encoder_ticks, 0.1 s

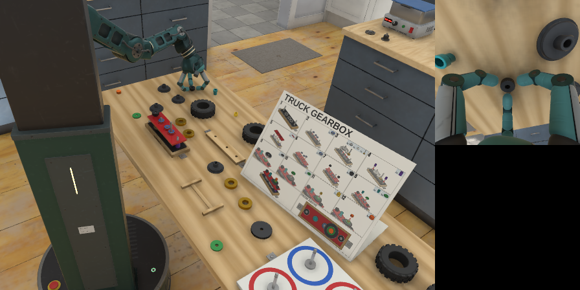R joints 46 41 48 -39 -79 -102, 402 -429 7, 0 0 -100, 49 87 0, 36, tips 0 -26 136, 23 13 137, -23 13 136. Torso joints 677. Base. Camera -987 -190 836, 75 -20 -63, -21 -98 5
2569,2515,2597,1605,1152,884,36,0,-26,136,23,13,137,-23,13,136,677,0,0,2048

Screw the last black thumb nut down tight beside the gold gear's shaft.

2569,2514,2598,1605,1151,884,30,0,-22,136,20,11,137,-20,12,136,677,0,0,2048
